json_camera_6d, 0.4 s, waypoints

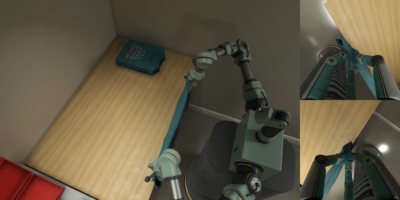R 263 -107 1345, -14 48 86, 92 39 -7, 7, tips 0 -19 144, 8 -1 146, -8 -1 146. L 42 357 1052, -15 48 87, -92 -40 6, 5, tips 0 17 144, 8 -1 147, -6 1 146. Base. Camera 1297, -3 -54 -84
{"right": {"position": [0.263, -0.107, 1.345], "rotation": [0.373, -0.783, 0.498, 0.917, 0.394, -0.068], "gripper": 0.007, "thumb": [0.000, -0.019, 0.144], "index": [0.008, -0.001, 0.146], "middle": [-0.008, -0.001, 0.146]}, "left": {"position": [0.042, 0.357, 1.052], "rotation": [-0.374, 0.783, -0.497, -0.915, -0.398, 0.062], "gripper": 0.005, "thumb": [0.000, 0.017, 0.144], "index": [0.008, -0.001, 0.147], "middle": [-0.006, 0.001, 0.146]}, "base": [0.000, 0.000, 0.000]}

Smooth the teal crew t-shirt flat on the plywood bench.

{"right": {"position": [0.227, -0.095, 1.391], "rotation": [0.374, -0.783, 0.497, 0.922, 0.371, -0.109], "gripper": 0.029, "thumb": [0.000, 0.003, 0.131], "index": [-0.028, -0.016, 0.114], "middle": [0.028, -0.016, 0.113]}, "left": {"position": [0.006, 0.370, 1.097], "rotation": [-0.375, 0.783, -0.496, -0.921, -0.374, 0.106], "gripper": 0.034, "thumb": [0.000, -0.008, 0.130], "index": [-0.028, 0.017, 0.113], "middle": [0.029, 0.017, 0.113]}, "base": [0.000, 0.000, 0.000]}
